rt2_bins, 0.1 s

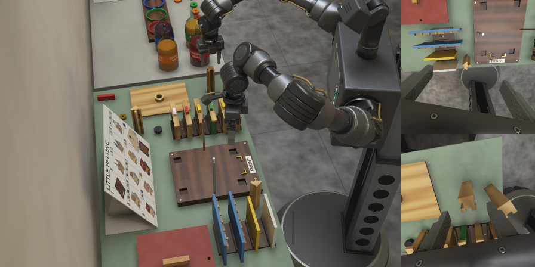R 607 -365 946, -1 0 -100, -93 -36 0, 60. L 465 260 1197, 0 0 -100, 0 -100 0, 110. Base. Camera 398 1385 2382, 10 -67 -73, -99 -12 -3

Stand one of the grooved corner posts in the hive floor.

0 128 128 128 128 128 128 116 128 128 128 128 128 128 0 128 128 128
